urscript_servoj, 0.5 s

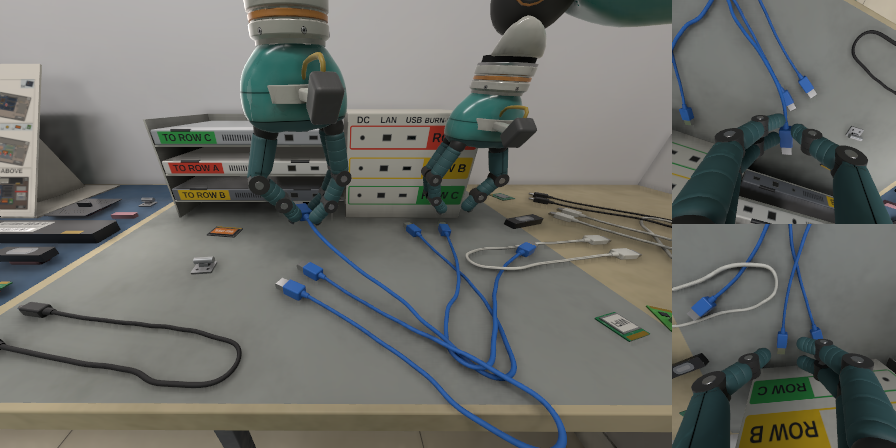R joints 83 60 -60 102 79 -86 -30, 519 -186 62, 9 4 -99, 2 100 5, 28, tips 0 -23 145, 12 22 146, -12 22 146. L joints 97 43 -69 112 80 -91 19, 431 33 92, 11 -1 -99, -34 94 -5, 7, tips 0 16 145, 12 -7 147, -12 -11 146. Torso joints 435. Base. Head 0 29. Camera 194 0 199, 88 0 -48, 0 -100 0
servoj([1.4451, 1.0484, -1.0503, 1.7741, 1.3843, -1.5011, -0.5257]) # right
rq_move(199) # right
set_thumb([0.000, -0.023, 0.145]) # right
set_index([0.012, 0.022, 0.146]) # right
set_middle([-0.012, 0.022, 0.146]) # right
servoj([1.6874, 0.7501, -1.2102, 1.9599, 1.3948, -1.5929, 0.3352]) # left
rq_move(240) # left
set_thumb([0.000, 0.016, 0.145]) # left
set_index([0.012, -0.007, 0.147]) # left
set_middle([-0.012, -0.011, 0.146]) # left
set_torso([0.435])
set_base([0.000, 0.000, 0.0000])
set_head([-0.0006, 0.4978])

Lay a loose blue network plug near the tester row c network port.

servoj([1.4016, 1.0350, -1.0702, 1.7693, 1.3459, -1.4585, -0.5718]) # right
rq_move(255) # left
set_thumb([0.000, 0.007, 0.142]) # left
set_index([0.012, 0.001, 0.143]) # left
set_middle([-0.012, -0.004, 0.143]) # left
